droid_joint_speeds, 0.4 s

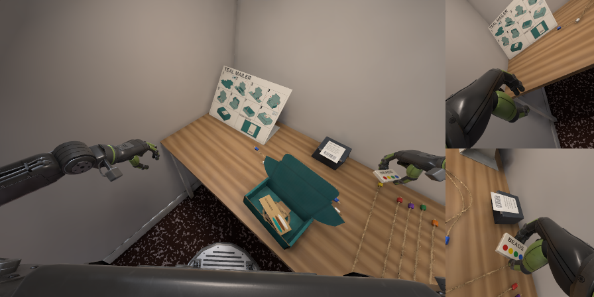R joints 11 106 -43 91 127 -23 -36, 396 -590 950, 3 -9 -100, 99 13 2, 40, tips 15 13 124, 24 68 126, 7 68 126, -10 42 56, -22 42 51. L joints 17 86 -34 125 65 -32 15, 415 291 949, 16 -9 -98, -85 49 -18, 31, tips 15 -24 125, 24 -70 125, 6 -70 125, -10 -40 66, -21 -39 60. Torso joints 453. Base. Head 2 50. Camera 98 2 1417, 64 2 -77, 4 -100 0

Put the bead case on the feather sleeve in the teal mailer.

[0.00, 0.01, -0.01, 0.01, 0.00, 0.01, 0.00, 0.73, 0.000, 0.000, 0.000, 0.000, 0.000, 0.000, 0.000, 0.000, 0.000, 0.000, 0.000, 0.000, 0.000, 0.000, 0.000, -0.01, 0.01, 0.00, 0.00, 0.01, 0.02, 0.00, 0.67, 0.000, 0.000, 0.000, 0.000, 0.000, 0.000, 0.000, 0.000, 0.000, 0.000, 0.000, 0.000, 0.000, 0.000, 0.000, 0.000, -0.035, 0.035, -0.240, 0.00, 0.00]
